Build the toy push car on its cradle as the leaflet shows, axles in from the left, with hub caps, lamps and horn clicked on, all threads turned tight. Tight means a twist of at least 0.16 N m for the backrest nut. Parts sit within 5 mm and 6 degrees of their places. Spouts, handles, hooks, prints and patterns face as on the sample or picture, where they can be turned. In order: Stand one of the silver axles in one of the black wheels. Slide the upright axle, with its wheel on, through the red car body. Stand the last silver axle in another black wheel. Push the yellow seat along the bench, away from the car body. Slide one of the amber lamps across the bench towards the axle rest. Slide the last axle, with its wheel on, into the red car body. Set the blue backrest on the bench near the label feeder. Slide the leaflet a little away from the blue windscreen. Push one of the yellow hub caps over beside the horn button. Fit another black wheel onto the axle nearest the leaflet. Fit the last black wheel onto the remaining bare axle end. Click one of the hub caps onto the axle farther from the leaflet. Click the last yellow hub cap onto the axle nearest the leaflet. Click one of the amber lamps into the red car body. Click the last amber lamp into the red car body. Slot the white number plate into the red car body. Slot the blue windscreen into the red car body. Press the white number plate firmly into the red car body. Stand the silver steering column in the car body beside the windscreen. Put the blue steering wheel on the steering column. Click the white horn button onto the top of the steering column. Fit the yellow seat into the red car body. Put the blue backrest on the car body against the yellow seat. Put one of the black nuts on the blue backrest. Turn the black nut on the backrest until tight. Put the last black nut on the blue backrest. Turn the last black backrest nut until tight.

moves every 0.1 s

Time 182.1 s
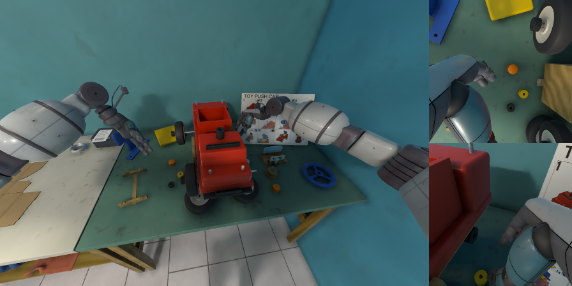C542 R539627420455588487477503597027t522525653i522591655m508554593e636579308 L433607365569550448524416451119t521528643i530356644m505356645e360579274 E491541

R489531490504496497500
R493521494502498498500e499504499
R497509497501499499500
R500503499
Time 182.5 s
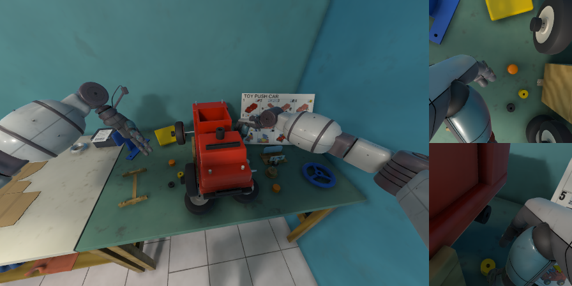C542 R536636418459590488473500596027t522525653i522591655m508554593e636582307 L433607365569550448524416451119t521528643i530356644m505356645e360579274 E491541

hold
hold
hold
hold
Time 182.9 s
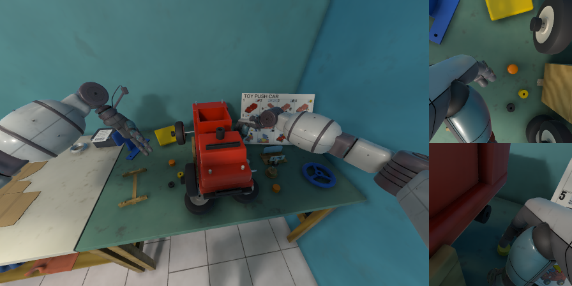C542 R536637418459590488473500596027t522525653i522591655m508554593e636582307 L433607365569550448524416451119t521528643i530356644m505356645e360579274 E491541

R503488504501500498500
R506474508501500497500
R509459512502500496500
R509453512502500495500
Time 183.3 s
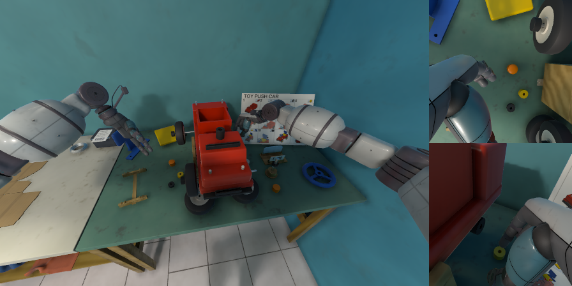C542 R539627420462592490473500596027t522525653i522591655m508554593e636578308 L433607365569550448524416451119t521528643i530356644m505356645e360579274 E491541

R506445512503500494500e499475510
R501444509502500495500e498474510
R496443505502500496500e497475510
R492444501501500497500e495477510
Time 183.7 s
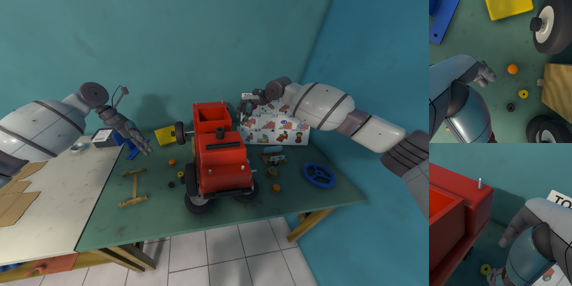C542 R540604424468595493473498596027t522525653i522591655m508554593e635568312 L433607365569550448524416452119t521528643i530356644m505356645e360579274 E491541

R489444498501500498500e494478510
R488444497500501498500e493476511
R487445494
R487446492499500498500
